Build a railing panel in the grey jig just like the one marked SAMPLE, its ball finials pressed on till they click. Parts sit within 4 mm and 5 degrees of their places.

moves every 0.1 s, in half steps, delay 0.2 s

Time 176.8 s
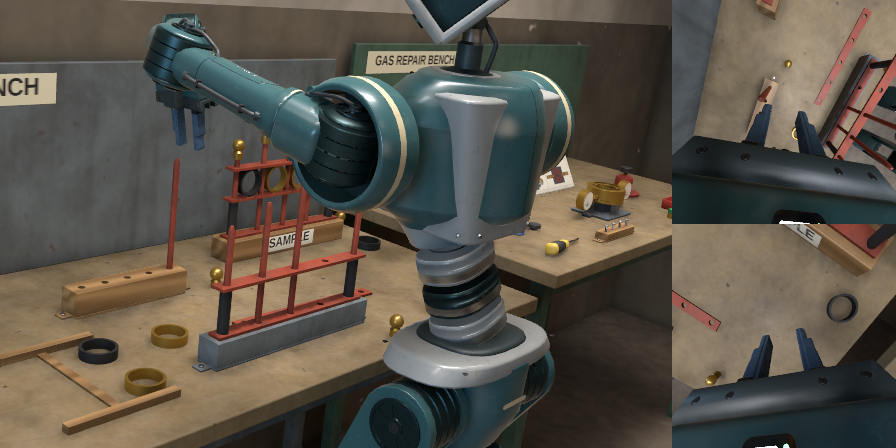C517 R543640756475597499496500600035e610573705 L439597677512597519586499449034e448547594

L486504513
hold
hold
L498500501
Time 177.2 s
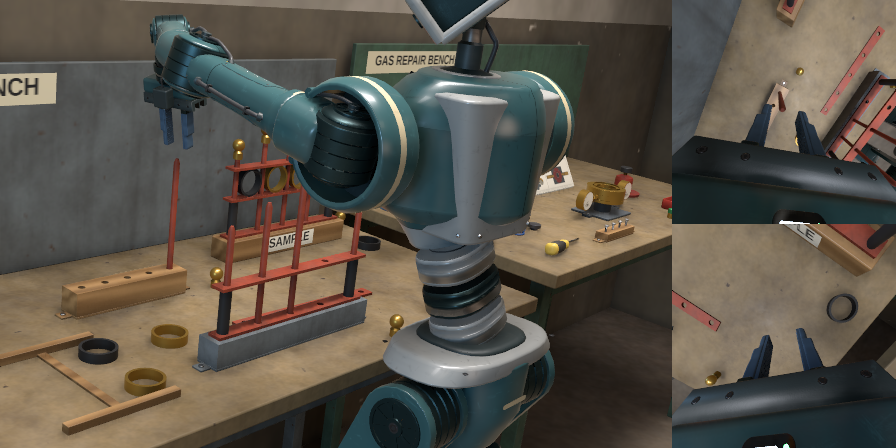C517 R543640756475597499496500600035e610573705 L435598681511597520589499454034e452549599

hold
hold
hold
L500522500498498501500
L500544500
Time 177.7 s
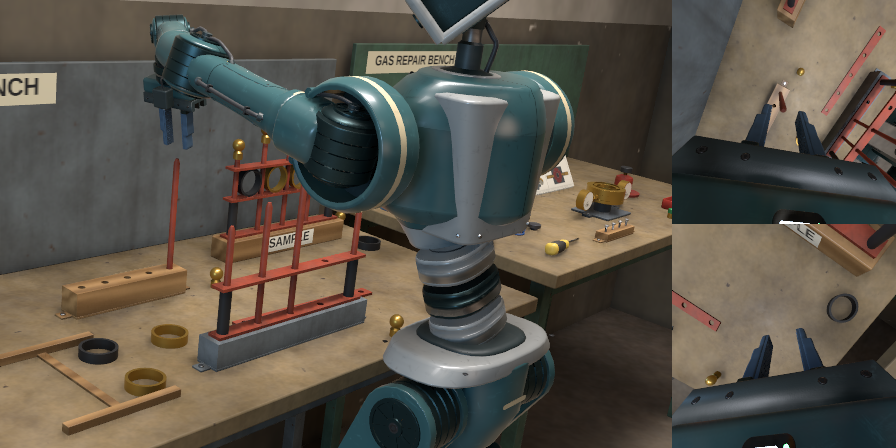C517 R543640756475597499496500600035e610573705 L435598681511597520589499454034e452549599

L501554502
L498548501
L500538500
L500530500
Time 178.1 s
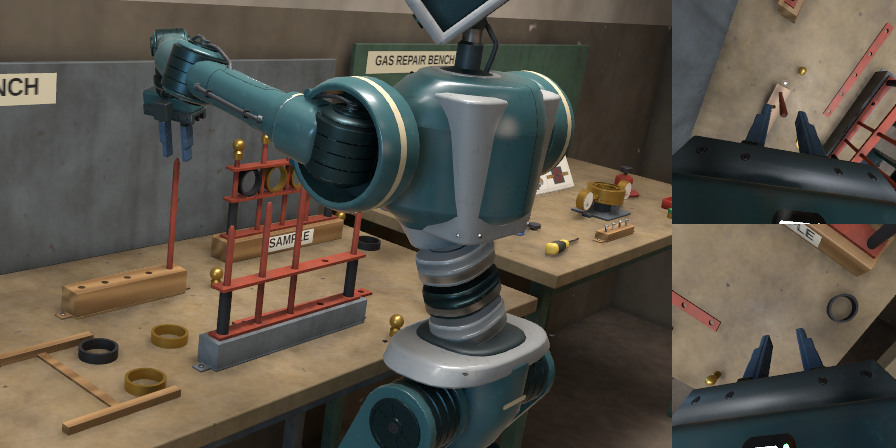C517 R543640756475597499496500600035e610573705 L435607681511598519589499455034e451554599

L500516500
hold
hold
hold
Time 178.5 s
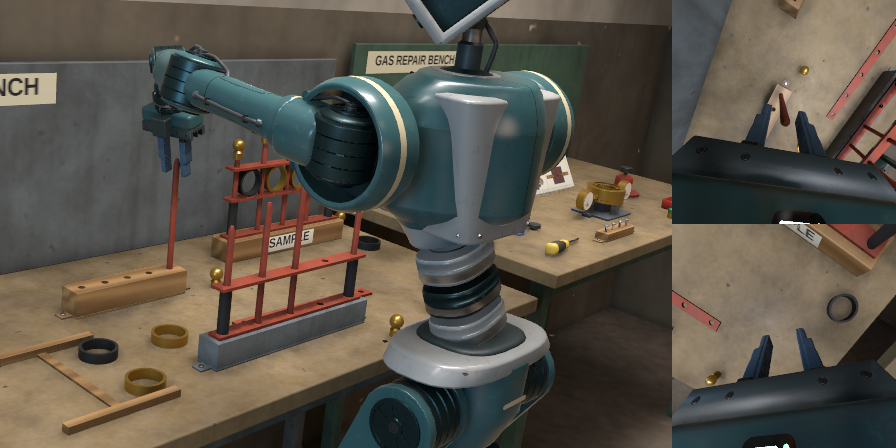C517 R543640756475597499496500600035e610573705 L435612681511597520589499455034e451556599

L500500500500500500466
hold
hold
hold
hold
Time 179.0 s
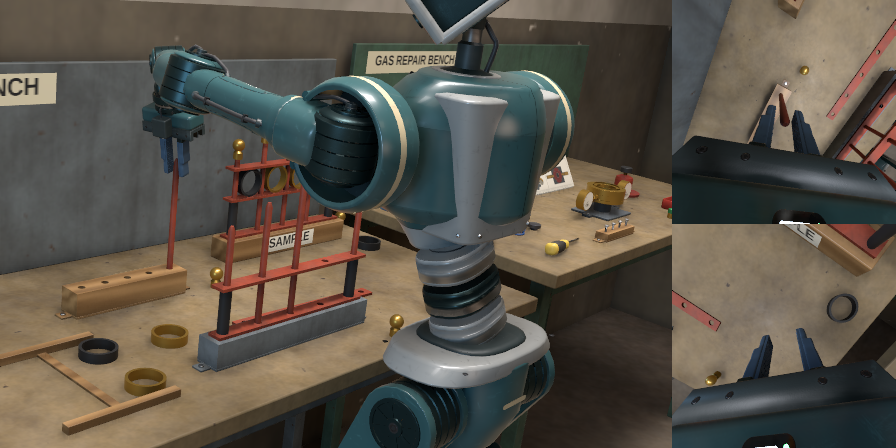C517 R543640756475597499496500600035e610573705 L435612681511597520589499455020e451555599

hold
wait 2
L500470500
L500442500
L500426500
